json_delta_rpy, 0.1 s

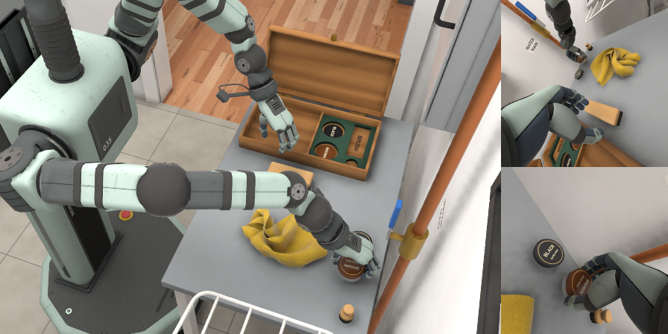R 687 -59 47, 0 -1 -100, 99 15 0, 50, tips 13 8 104, 18 70 105, 3 71 105, -11 66 102. L 446 152 114, 0 1 -100, -88 48 0, 48, tips 13 -9 104, 18 -69 105, 3 -70 106, -11 -70 102. Base. Camera 659 -640 1049, -20 59 -78, 94 33 1

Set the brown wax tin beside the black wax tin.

{"right": {"position": {"x": 1.7, "y": 0.9, "z": -5.7}, "grip": 0.44}, "left": {"grip": 0.61}}
